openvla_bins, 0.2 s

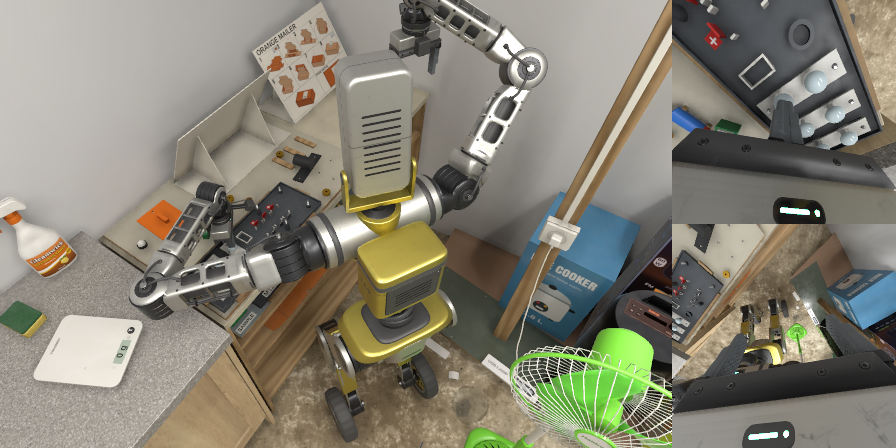R 191 -377 1115, 6 62 78, 90 -37 23, 110. L -305 55 1279, 6 62 78, 10 78 -62, 0. Base. Camera 1088, -6 -62 -78

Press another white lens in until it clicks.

128 128 128 128 128 128 255 143 131 115 128 128 128 1 128 128 128
